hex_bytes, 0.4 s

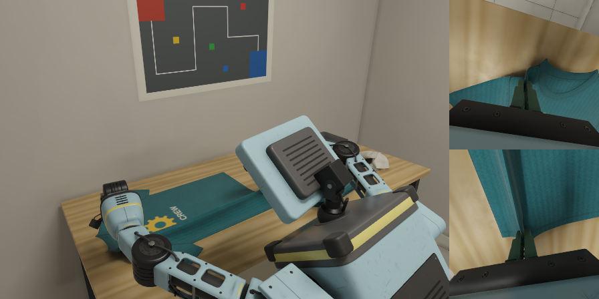R 158 719 1244, -2 100 4, -57 -4 82, 4. L -355 720 892, -2 100 3, -57 -4 82, 4. Base. Camera 779, -1 39 92, 100 2 0

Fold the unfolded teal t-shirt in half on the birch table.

80581F6DD7B97F07FDFEA80B82C6E87C07FF7FAFC4800800800
